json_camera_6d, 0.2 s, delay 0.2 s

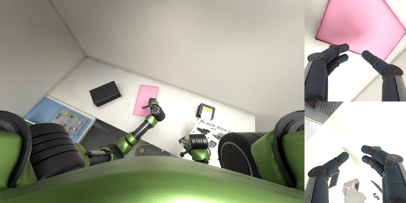R 215 293 727, -17 16 97, -47 -88 6, 25, tips 0 -22 146, 12 20 146, -12 20 147. L -5 31 884, -10 10 99, -27 -96 7, 26, tips 0 22 145, 12 -21 147, -12 -21 146. Base. Head 0 63. Camera 903, 0 -45 -89
{"right": {"position": [0.215, 0.293, 0.727], "rotation": [-0.863, 0.450, -0.229, -0.475, -0.878, 0.062], "gripper": 0.025, "thumb": [0.000, -0.022, 0.146], "index": [0.012, 0.020, 0.146], "middle": [-0.012, 0.020, 0.147]}, "left": {"position": [-0.005, 0.031, 0.884], "rotation": [-0.958, 0.256, -0.126, -0.266, -0.961, 0.069], "gripper": 0.026, "thumb": [0.000, 0.022, 0.145], "index": [0.012, -0.021, 0.147], "middle": [-0.012, -0.021, 0.146]}, "base": [0.000, 0.000, 0.000], "head": [-0.001, 1.099]}

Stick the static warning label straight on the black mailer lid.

{"right": {"position": [0.215, 0.293, 0.727], "rotation": [-0.863, 0.450, -0.229, -0.475, -0.878, 0.062], "gripper": 0.025, "thumb": [0.000, -0.021, 0.145], "index": [0.012, 0.021, 0.146], "middle": [-0.012, 0.020, 0.147]}, "left": {"position": [0.110, 0.061, 0.892], "rotation": [-0.846, 0.498, 0.192, -0.415, -0.840, 0.350], "gripper": 0.026, "thumb": [0.000, 0.022, 0.146], "index": [0.012, -0.021, 0.147], "middle": [-0.012, -0.021, 0.147]}, "base": [0.000, 0.000, 0.000], "head": [0.002, 1.099]}
